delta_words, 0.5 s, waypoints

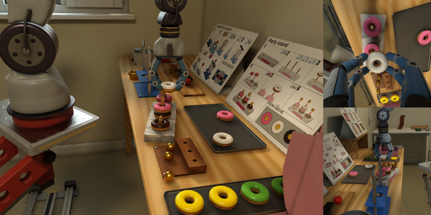R 27 259 756, 1 100 0, 100 -1 -1, 39, tips 19 -28 146, 18 28 146, -18 28 146, -18 -27 146. Base. Camera 402, 1 41 91, 100 -2 0

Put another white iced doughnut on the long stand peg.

R left 18 down 4 away 6 cw 3 tipleft 1 close 15t500502500i500497499m500497499r500504499 B500500500
